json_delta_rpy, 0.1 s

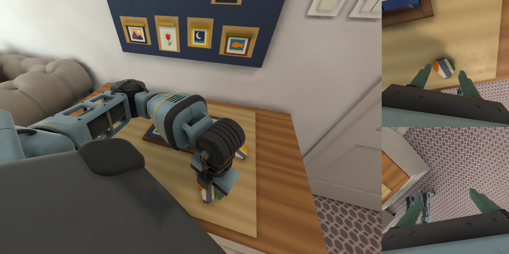R 376 -446 333, 0 0 -100, 0 -100 0, 110. L 361 132 55, 1 0 -100, 1 -100 0, 65. Base. Head 43 46. Camera 197 55 477, 51 48 -71, 68 -73 0

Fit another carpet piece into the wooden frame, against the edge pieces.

{}
